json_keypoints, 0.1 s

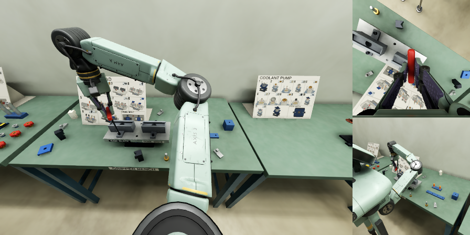R 622 298 236, 1 0 -100, -50 87 0, 15. Base. Head 1 41. Camera 240 2 539, 76 2 -65, 2 -100 0
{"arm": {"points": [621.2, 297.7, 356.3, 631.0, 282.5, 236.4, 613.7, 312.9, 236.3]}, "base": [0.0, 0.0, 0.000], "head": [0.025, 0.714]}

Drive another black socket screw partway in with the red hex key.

{"arm": {"points": [623.2, 297.8, 356.3, 628.3, 289.1, 236.3, 618.4, 306.4, 236.3]}, "base": [0.2, 0.2, 0.000]}
